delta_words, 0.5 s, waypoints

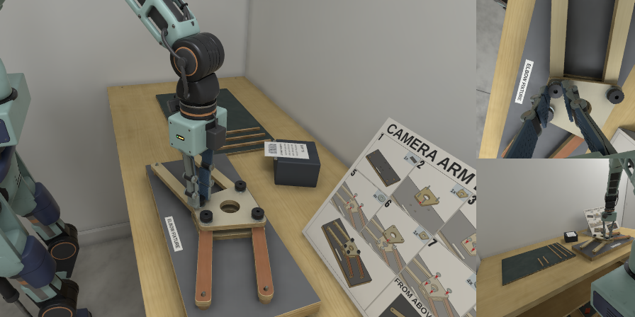R -57 441 558, 0 100 1, 57 -1 82, 23. Base. Camera 541, 3 53 85, 100 -5 0

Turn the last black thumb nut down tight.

R down 1 cw 64 close 7 B500500500
